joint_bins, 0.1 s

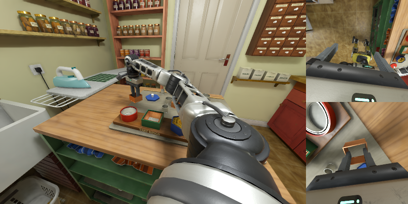R joints 86 62 -67 59 -103 105 -81, 481 -526 100, 0 -2 -100, 97 -25 0, 37. L joints 167 10 -147 58 -17 115 -156, 366 170 456, 0 0 -100, 0 -100 0, 110. Torso joints 462. Base. Head -59 30. Camera 86 -77 385, 44 -75 -49, -86 -51 0

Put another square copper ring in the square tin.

125 142 131 155 136 132 132 89 128 128 128 128 128 128 128 255 128 128 128 128 128 128
